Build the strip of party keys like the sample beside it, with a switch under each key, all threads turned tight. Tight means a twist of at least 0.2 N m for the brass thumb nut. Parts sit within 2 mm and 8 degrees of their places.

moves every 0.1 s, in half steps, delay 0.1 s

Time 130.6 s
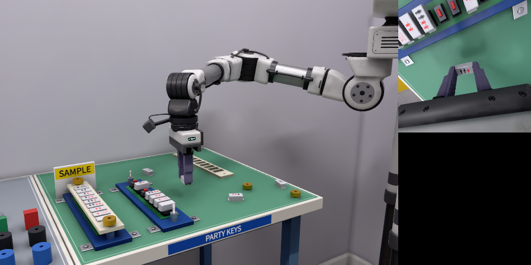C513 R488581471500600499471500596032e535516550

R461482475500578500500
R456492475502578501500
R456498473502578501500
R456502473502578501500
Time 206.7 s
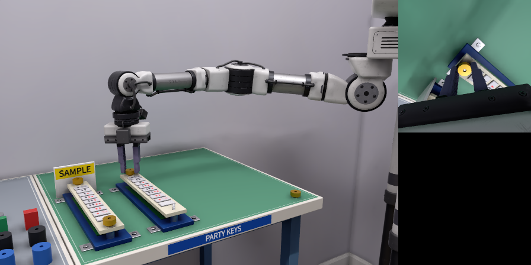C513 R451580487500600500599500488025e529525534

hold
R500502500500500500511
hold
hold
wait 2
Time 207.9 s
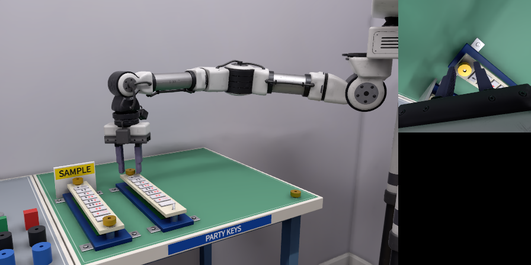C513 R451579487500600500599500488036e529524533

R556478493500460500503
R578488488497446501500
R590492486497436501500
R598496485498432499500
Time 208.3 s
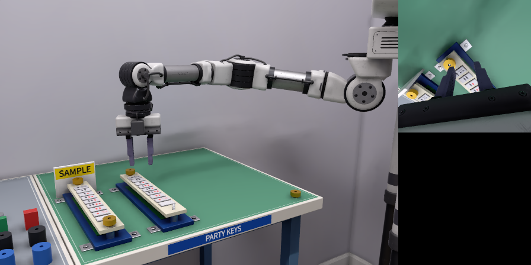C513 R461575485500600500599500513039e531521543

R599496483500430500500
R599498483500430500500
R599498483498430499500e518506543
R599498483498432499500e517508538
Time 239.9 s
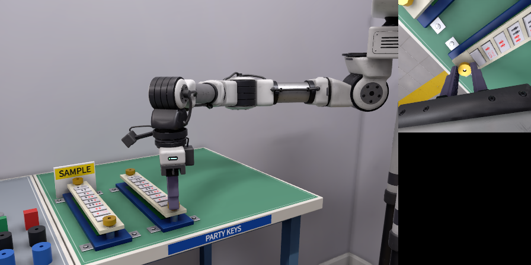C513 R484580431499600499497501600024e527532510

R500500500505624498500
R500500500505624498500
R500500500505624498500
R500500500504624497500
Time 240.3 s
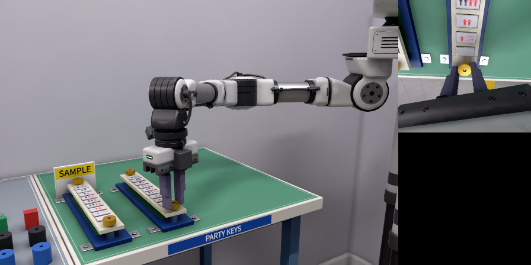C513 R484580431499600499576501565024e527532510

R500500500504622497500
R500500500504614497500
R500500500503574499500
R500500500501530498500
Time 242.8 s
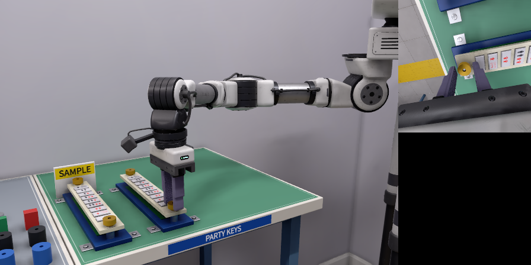C513 R484581431500600500439500579032e528533510

R500500500497384501500
R500502500497384501500
R500500500498384499500
R500500500496384498500
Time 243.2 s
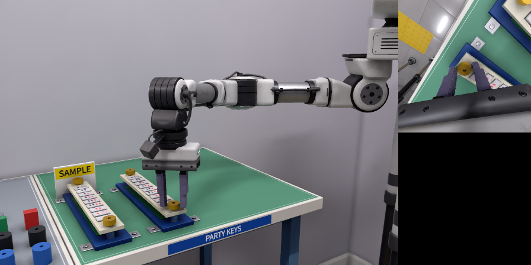C513 R484581431500600500400500507032e527532510

R500500500496384500500
R499500502497392501468
R500500500497430501500
R501500498500472500500
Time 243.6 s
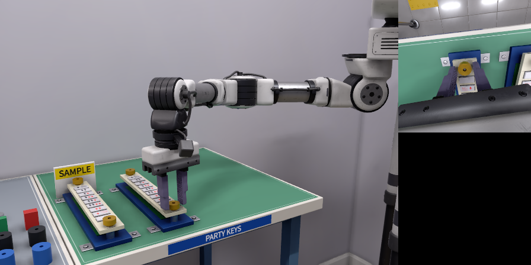C513 R484581431500600500426500432032e528531510

hold
R500500500500500500500
hold
R500500500500508500500
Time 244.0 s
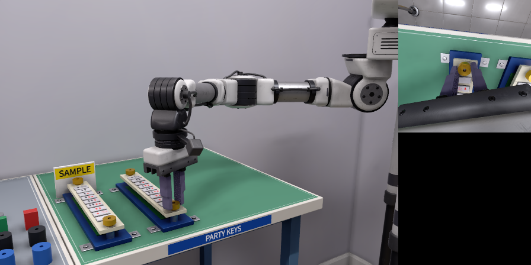C513 R484581431500600500435500424024e527531510

R500500500500544500500
R500500500503584499500e500508500
R500500500503606499500
R500500500503610499500
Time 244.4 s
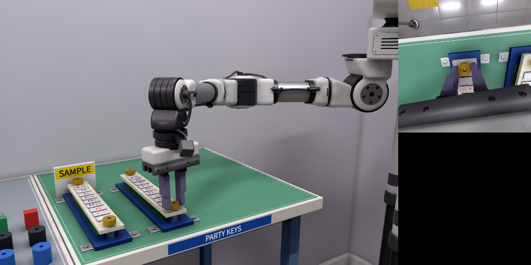C513 R484581431500600500416500446024e527532510

R500500500504610497500
R500500500505610498500
R500500500504612497500
R500500500503612499500
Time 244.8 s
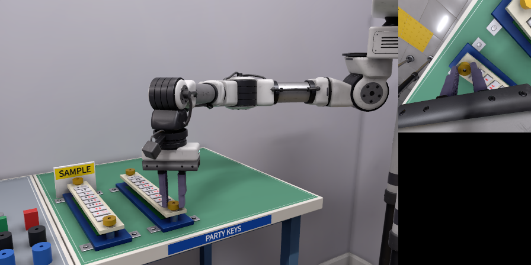C513 R484581431500600500402500522024e528532510

R500500500503610499500e498506499
R499500502503610499500
R499500502503610499500
R499500502503612499500
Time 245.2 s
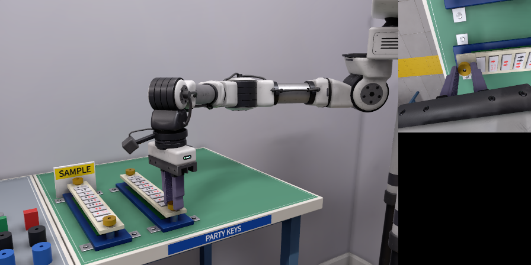C513 R484581431500600500448500585024e527533510

R499500502504612500500
R499500502505612498500
R499500502504612500500
R499500502503614499500
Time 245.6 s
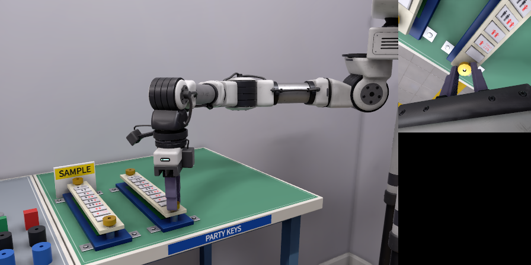C513 R484581431500600500523500597025e527533510

R500500500503614499500
R500500500503606499500
R500500500503568499500
R500500500
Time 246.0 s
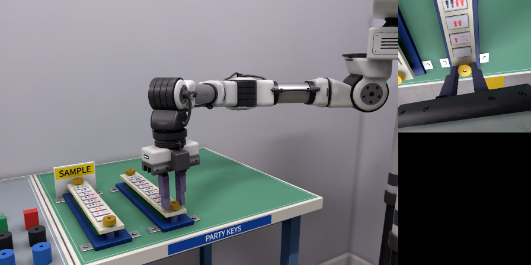C513 R484581431500600500585500552025e527533510

R500500500500508500500
R500500500500504500500
Re501514494
hold
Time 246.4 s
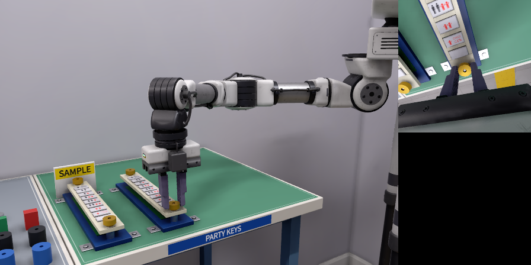C513 R484581431500600500591500542024e527533510

Re501510498
hold
hold
R500500500501520498500
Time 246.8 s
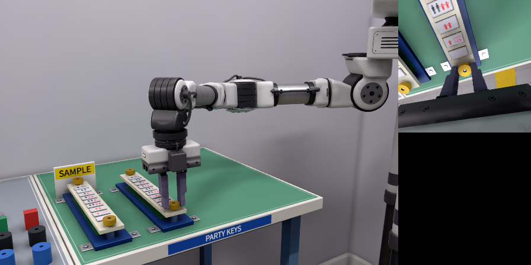C513 R484581431500600500591500542024e528534510

R500500500501538498500
R500500500500532500500
hold
hold
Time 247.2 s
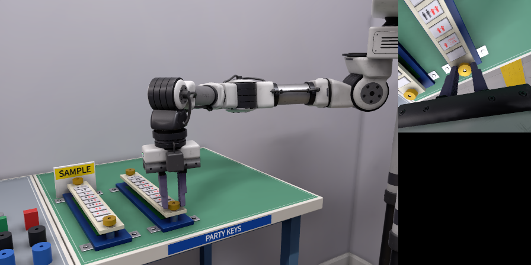C513 R484581431500600500596500527025e528534510

R500500500501502498511
hold
hold
hold
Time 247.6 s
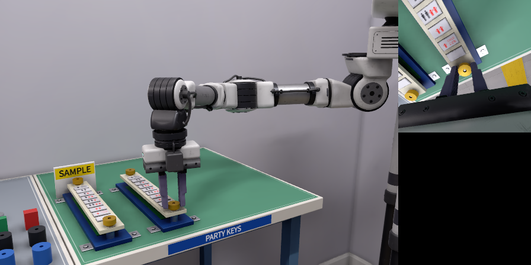C513 R484581431500600500597500526025e528534510

hold
hold
hold
hold
R500482500
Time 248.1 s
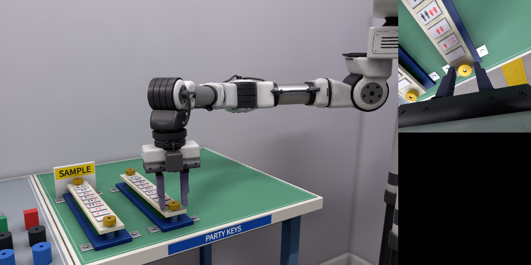C513 R484581431501600500597500525036e528534510

R500462500
R500440500
R503424504502500501514
R510406507
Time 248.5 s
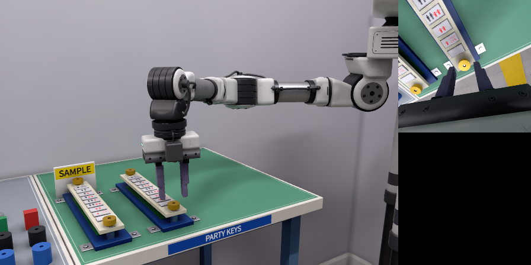C513 R484574431501600500597499525036e528531509

R522394514e507420517
R540398527e512398542
R559414542e515408566
R580446555500500500500e514444586
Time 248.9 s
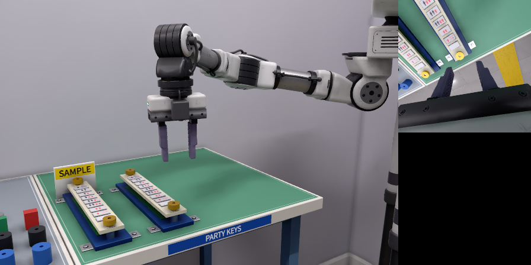C513 R489553434500600500597500525050e529515513

R591474560e511478593
R589494559
R579500552
R562504541e515484557
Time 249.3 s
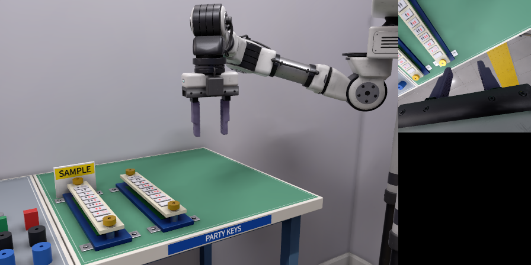C513 R506546445499600500597501525050e532507530

R545506530e518472543
R528508519e515478528
R517508511
R509506505
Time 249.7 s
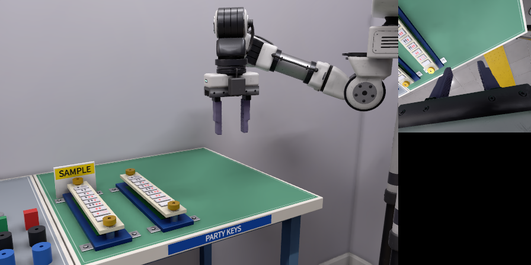C513 R516547452500600500597500525050e535503540

hold
hold
hold
hold
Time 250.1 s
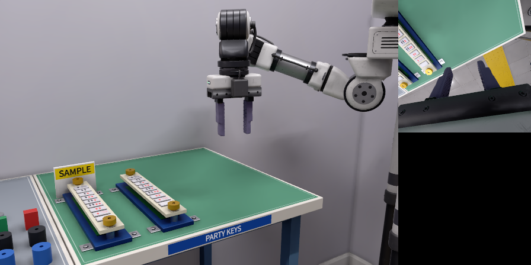C513 R517548453500600500597500525050e535503541

hold
hold
hold
hold
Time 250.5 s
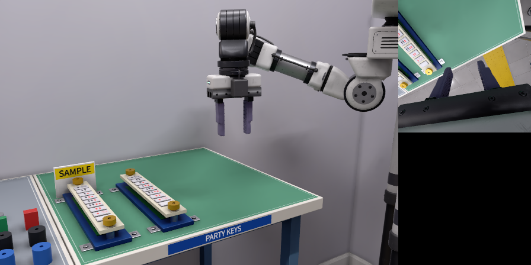C513 R517548453500600500597500525050e535503541

hold
hold
hold
hold
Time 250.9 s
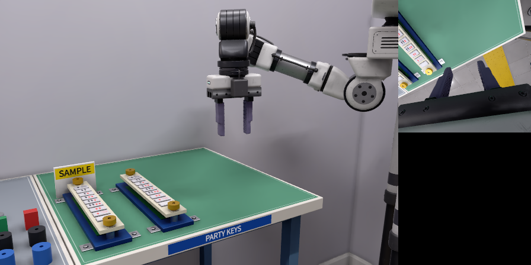C513 R517548453500600500597500525050e535503541

done
